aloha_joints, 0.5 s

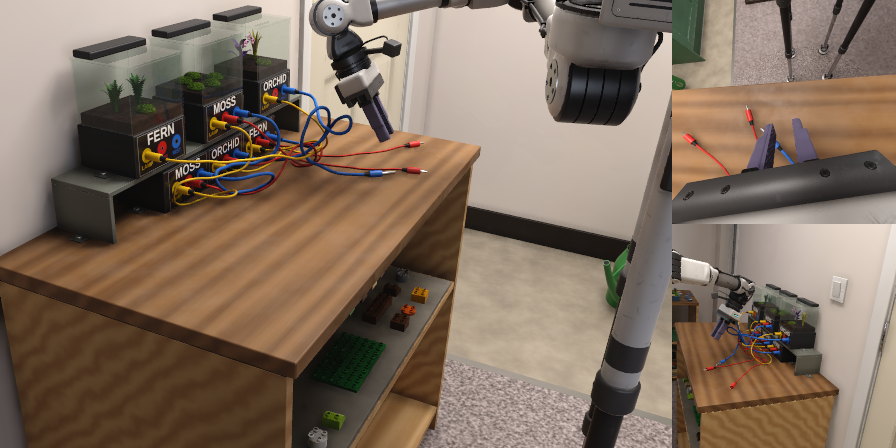R joints 70 105 -98 110 116 -104 -152, 585 -144 106, -49 -9 -87, -17 98 0, 24. Torso joints 600. Camera 165 1032 525, 35 -83 -44, -91 -42 5
[1.213, 1.838, -1.711, 1.918, 2.021, -1.817, -2.648, 0.22, 0.600]

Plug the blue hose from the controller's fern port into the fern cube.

[1.152, 1.746, -1.827, 1.845, 1.777, -1.785, -2.939, 0.22, 0.600]
